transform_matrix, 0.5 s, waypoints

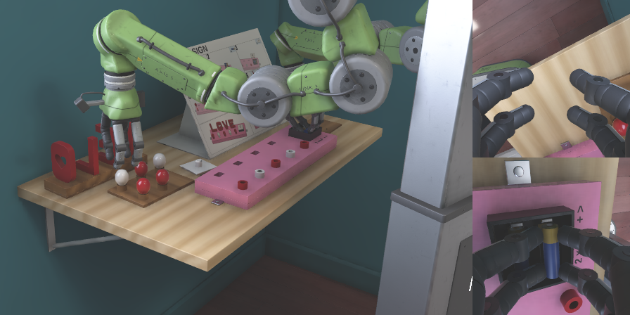R 505 -262 61, -33 -10 -94, -90 -25 34, 9, tips 18 -13 146, 18 12 146, -18 13 146, -18 -12 146. L 404 405 176, 0 0 -100, 97 -23 0, 30, tips 18 23 147, 18 -23 147, -18 -23 147, -18 23 147. Base. Camera -692 1073 732, 68 -61 -40, -65 -76 4
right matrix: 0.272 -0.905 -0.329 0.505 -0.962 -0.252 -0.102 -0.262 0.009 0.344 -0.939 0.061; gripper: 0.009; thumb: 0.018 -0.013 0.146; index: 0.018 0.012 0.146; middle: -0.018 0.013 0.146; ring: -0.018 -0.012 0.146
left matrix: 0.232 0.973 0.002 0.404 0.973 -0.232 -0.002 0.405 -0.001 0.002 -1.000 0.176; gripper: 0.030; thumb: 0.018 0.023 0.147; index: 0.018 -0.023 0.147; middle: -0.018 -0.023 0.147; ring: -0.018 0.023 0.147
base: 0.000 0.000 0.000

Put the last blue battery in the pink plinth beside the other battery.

right matrix: 0.272 -0.904 -0.330 0.505 -0.962 -0.252 -0.102 -0.262 0.009 0.345 -0.939 0.060; gripper: 0.019; thumb: 0.018 -0.017 0.146; index: 0.018 0.017 0.146; middle: -0.018 0.018 0.146; ring: -0.018 -0.018 0.146
left matrix: 0.232 0.973 0.002 0.404 0.973 -0.232 -0.001 0.405 -0.001 0.002 -1.000 0.176
